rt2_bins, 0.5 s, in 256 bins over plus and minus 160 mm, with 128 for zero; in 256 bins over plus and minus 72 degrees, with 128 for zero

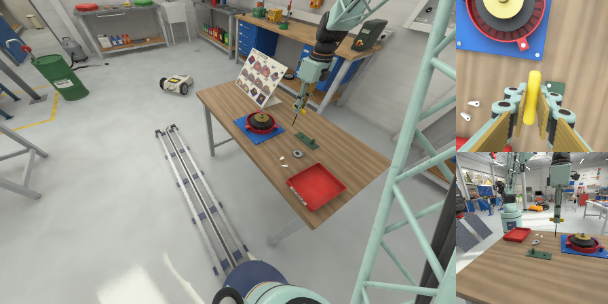R 820 315 211, 0 -1 -100, 91 -42 1, 15. Base. Camera 43 252 696, 52 34 -78, 55 -83 0

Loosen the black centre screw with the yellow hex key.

0 119 214 138 128 128 128 255 128 128 128
